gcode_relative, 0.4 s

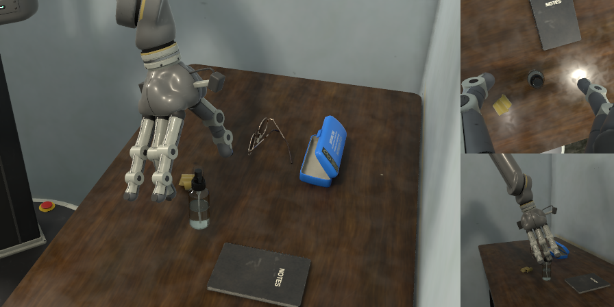R 588 297 855, 35 12 -93, 44 -90 5, 132, tips 0 -79 176, 30 125 157, 0 76 178, -30 125 157. Camera 1334 -64 1444, -72 41 -56, 49 87 1

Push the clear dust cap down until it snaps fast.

G91 G1 X1.6 Y-0.1 Z-2.4 A-2.1 B6.3 C-0.1 S102.0
M100 (thumb) 0.0 8.8 0.6
M100 (middle) 0.0 -17.6 1.2
